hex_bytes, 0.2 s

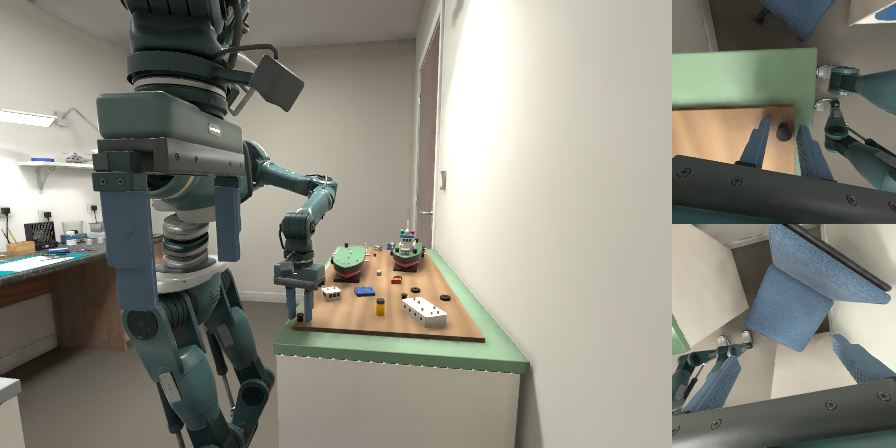R -117 65 244, 0 100 0, -13 0 -99, 110. L -85 302 678, 0 100 0, -92 0 39, 32. Base. Camera 330, 0 13 99, 100 0 0

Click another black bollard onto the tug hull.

800800800800800800000800800800800800800FF9800800800
